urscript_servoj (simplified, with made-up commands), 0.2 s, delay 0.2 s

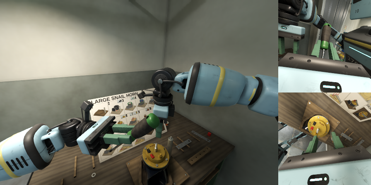R joints 142 20 -99 82 -69 92 -12, 543 -81 191, 0 1 -100, 96 -29 0, 46. L joints 103 46 -73 110 1 46 -91, 425 26 277, -30 -93 22, -95 31 0, 27. Torso joints 376. Base. Camera 219 1 469, 94 0 -34, 0 -100 0
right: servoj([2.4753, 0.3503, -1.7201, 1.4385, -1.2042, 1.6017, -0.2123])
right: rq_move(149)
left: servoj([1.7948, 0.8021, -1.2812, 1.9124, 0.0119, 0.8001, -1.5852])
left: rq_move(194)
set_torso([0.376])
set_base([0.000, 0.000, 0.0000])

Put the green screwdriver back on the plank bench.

right: servoj([2.4759, 0.3532, -1.7196, 1.4418, -1.2039, 1.6010, -0.2116])
left: servoj([1.7952, 0.8008, -1.2812, 1.9141, 0.0120, 0.7976, -1.5851])
left: rq_move(254)
set_base([0.007, -0.014, -0.1999])
